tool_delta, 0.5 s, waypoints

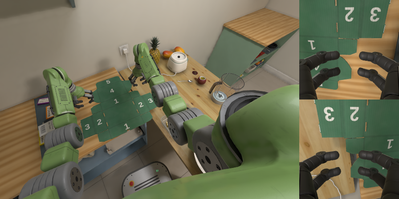R -78 653 579, -13 99 -6, -89 -14 -44, 34, tips 18 -25 130, 18 25 131, -18 25 131, -18 -25 131. L -404 654 417, 13 99 6, -89 14 -44, 34, tips 18 25 130, 18 -25 130, -18 -25 130, -18 25 130. Base. Head -23 56. Camera 771, 0 83 56, 100 0 0

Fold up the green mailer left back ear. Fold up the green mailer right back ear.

R500493552500500500501t500501500i500500500m500500500r500500500 L500508552500500500501t500499500i500501500m500501500r500499500 B500500500
